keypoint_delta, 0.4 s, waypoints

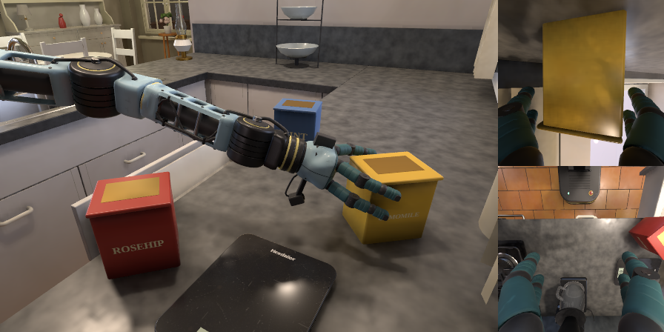R -323 87 160, 0 100 0, 52 0 85, 112, tips 19 -66 131, 19 66 131, -19 66 131, -19 -66 131. L 208 274 466, 95 30 -10, 10 0 99, 112, tips 19 72 127, 19 -72 128, -19 -73 127, -19 72 128. Camera 1283, -1 46 89, 100 2 0

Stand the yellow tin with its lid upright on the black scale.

R500500500500500500500500500 L500500500498500477502500521t500480504i500521503m500498499r500479503
